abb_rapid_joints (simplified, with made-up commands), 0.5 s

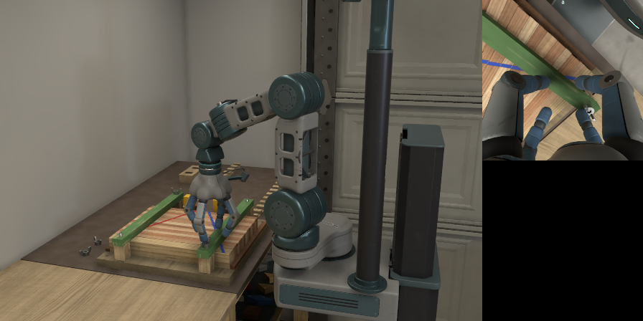R joints -72 94 -8 130 0 58 -106, 358 62 117, 0 0 -100, 10 99 0, 68, tips 0 -41 158, 40 0 157, 0 46 158, -40 0 157. Torso joints 584. Base. Camera -111 1288 679, 29 -92 -27, -96 -29 -1
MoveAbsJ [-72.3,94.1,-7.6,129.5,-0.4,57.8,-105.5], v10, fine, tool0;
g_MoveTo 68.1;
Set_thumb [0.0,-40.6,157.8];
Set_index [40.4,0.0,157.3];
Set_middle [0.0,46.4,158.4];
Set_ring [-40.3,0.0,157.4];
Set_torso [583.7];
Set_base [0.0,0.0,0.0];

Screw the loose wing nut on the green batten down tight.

MoveAbsJ [-76.5,90.9,-9.4,131.8,-0.1,57.7,-105.9], v80, fine, tool0;
g_MoveTo 60.5;
Set_thumb [0.0,-40.6,157.9];
Set_index [40.0,0.0,157.5];
Set_middle [0.0,39.4,157.3];
Set_ring [-40.3,0.0,157.5];
Set_base [-0.1,0.0,0.0];
